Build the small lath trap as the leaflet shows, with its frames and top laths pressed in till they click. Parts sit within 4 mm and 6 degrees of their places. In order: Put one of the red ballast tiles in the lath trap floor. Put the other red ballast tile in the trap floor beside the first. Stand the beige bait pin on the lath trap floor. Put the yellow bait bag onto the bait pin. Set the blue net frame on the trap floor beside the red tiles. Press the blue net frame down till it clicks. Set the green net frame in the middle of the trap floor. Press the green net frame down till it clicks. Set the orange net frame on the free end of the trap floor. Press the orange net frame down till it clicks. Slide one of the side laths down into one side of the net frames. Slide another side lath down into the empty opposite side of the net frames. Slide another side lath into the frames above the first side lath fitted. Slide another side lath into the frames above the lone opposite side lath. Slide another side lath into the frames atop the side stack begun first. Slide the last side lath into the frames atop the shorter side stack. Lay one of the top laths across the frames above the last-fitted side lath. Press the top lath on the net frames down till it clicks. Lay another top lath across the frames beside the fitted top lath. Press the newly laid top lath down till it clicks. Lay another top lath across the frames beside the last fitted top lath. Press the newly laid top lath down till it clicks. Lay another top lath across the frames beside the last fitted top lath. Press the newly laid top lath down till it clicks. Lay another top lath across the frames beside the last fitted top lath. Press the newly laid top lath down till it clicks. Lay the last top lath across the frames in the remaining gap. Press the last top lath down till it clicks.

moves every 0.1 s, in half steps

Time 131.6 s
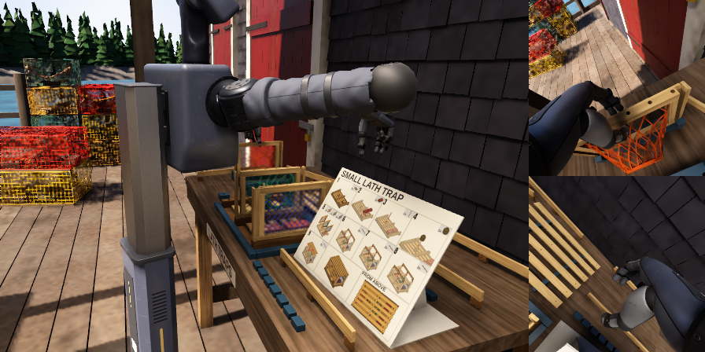C515 R580554531498600499583502556059t515510624i524584625m506584625r490540566l478539559e559504436 L493587720523597508533500406026t515473625i524432625m506433625r490460566l479461559e425513653

Lt500495500i500504500m500505500
Lt500495500i500504500m500505500
Lt500495500i500504500m500505500
Lt500499500i500504500m500502500
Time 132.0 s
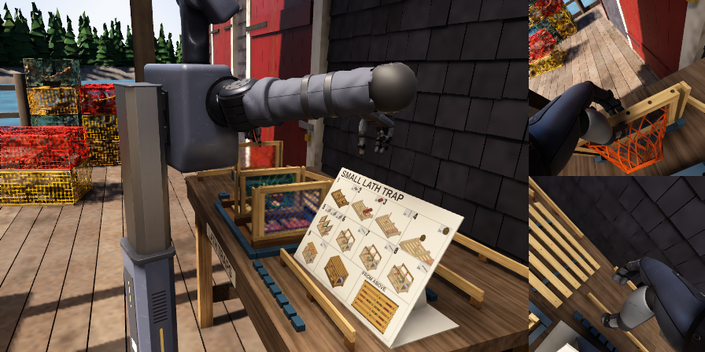C515 R580554531498600499583502556059t515510624i524584625m506584625r490540566l478539559e559504436 L494587720523597508533500406016t515468625i524437625m506437626r490460566l479461559e425513653

Li500504500m500500499
Lt500496499i500499500m500502499
Lt501488496i499502499m500505498r500500499l500500499
Lt501481494i499506498m500509497r500500497l500500497
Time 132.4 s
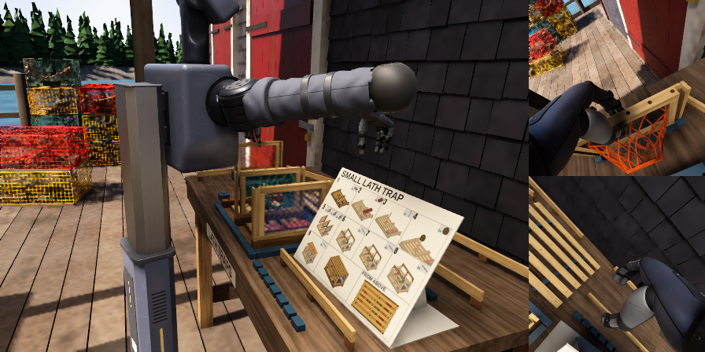C515 R580554531498600499583502556059t515510624i524584625m506584625r490540566l478539559e559504436 L493587720523597508533500406014t515466624i523437625m506438625r490460565l479461559e425513653

Lt502478492i499510497m499511496l501500497
L500500500r500500497
Lr500500497l501499498
Ll500500498
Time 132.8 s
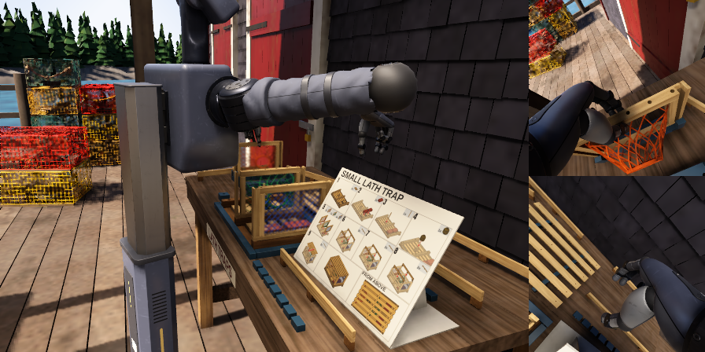C515 R580554531498600499583502556059t515510624i524584625m506584625r490540566l478539559e559504436 L494587720523597508533500406013t515466624i524438625m506438625r490460561l479460555e425513653

Lm500511495r500500497l500500498
Lt502480493l500500498
L500496500r500499497l500499498
L500474500
L501448498
